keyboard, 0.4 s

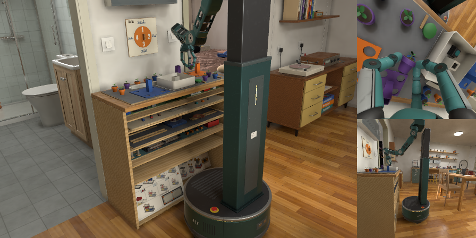R 53 377 1946, 7 95 -29, -75 -15 -64, 24, tips 0 -44 153, 5 3 149, -8 5 151. Base. Camera 1307, -2 37 93, 100 4 0

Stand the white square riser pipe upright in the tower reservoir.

> d28 f11 s19 k7 q23 l15 x15
